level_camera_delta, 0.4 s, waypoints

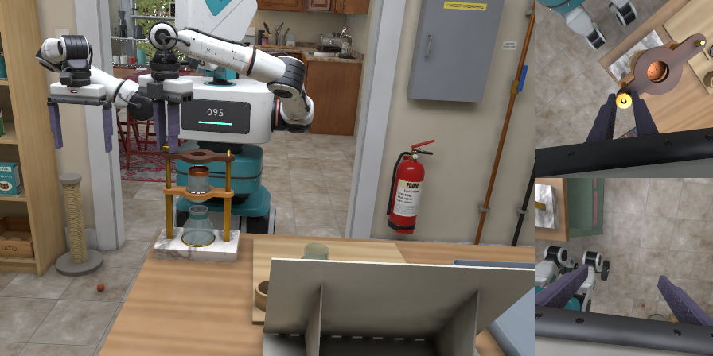R -485 376 1171, 0 100 0, -100 0 6, 128. L -227 326 1042, 0 100 0, 86 0 -51, 27. Base. Camera 608, 2 36 93, 100 -5 0

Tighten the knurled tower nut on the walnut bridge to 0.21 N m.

R500500500 L500500500500521500515 B500500500
